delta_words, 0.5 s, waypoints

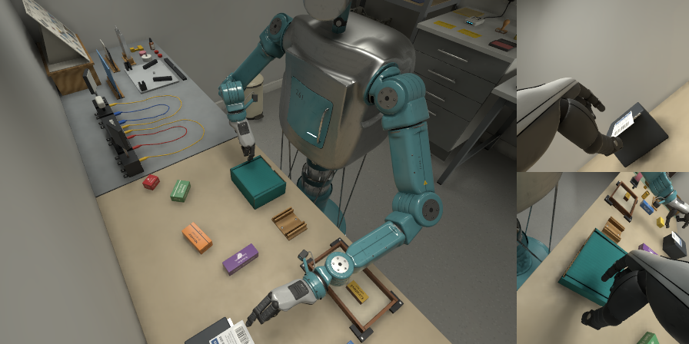R -48 714 750, -10 96 24, 39 26 -88, 42, tips 15 8 125, 15 86 125, 6 43 74. L 3 722 182, -64 67 -38, 58 74 35, 36, tips 15 -12 124, 15 -81 126, 6 -44 74. Base. Camera 835, 0 74 67, 100 0 0

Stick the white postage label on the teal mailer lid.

R right 0 open 1t500500500i500500500m500500500 L left 27 down 28 near 18 tipnear 1 close 11t500493500i500511500m500500500
